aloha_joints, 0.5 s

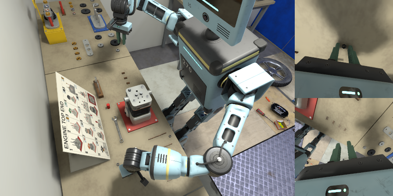R joints 119 66 -77 116 -76 107 8, 397 -328 282, 0 1 -100, 71 -71 -1, 21. L joints 94 42 -88 74 -99 79 -56, 569 313 17, 1 0 -100, 100 1 1, 27. Torso joints 467. Base. Camera 653 502 920, -30 -51 -81, -91 40 8
[1.633, 0.733, -1.535, 1.300, -1.728, 1.379, -0.977, 0.24, 2.072, 1.151, -1.349, 2.032, -1.322, 1.875, 0.144, 0.19, 0.467, 0.000, 0.000, 0.000]

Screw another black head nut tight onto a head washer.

[1.640, 0.728, -1.565, 1.290, -1.716, 1.357, -0.976, 0.24, 2.071, 1.150, -1.350, 2.031, -1.322, 1.875, 0.143, 0.19, 0.467, 0.000, 0.000, 0.000]
